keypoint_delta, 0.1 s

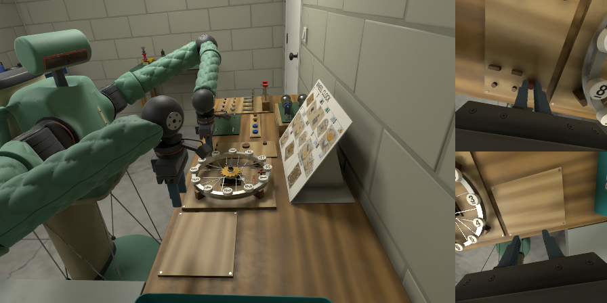R -154 416 553, 0 100 0, -8 0 -100, 45. L -118 537 1011, 0 100 1, -8 1 -100, 13. Base. Camera 559, -4 48 88, 100 8 0

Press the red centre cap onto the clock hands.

R500500500 L502466495500500512498500487 B500500500
